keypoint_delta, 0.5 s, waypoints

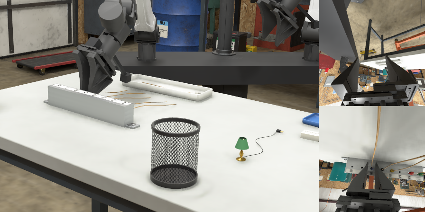R -164 365 1241, -47 67 -58, 79 4 -61, 20. L 359 280 1645, -61 78 -11, 33 13 -93, 75. Camera 389, 1 30 96, 100 -3 0

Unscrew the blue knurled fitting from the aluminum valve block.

R455523531599488427583432439 L500500500
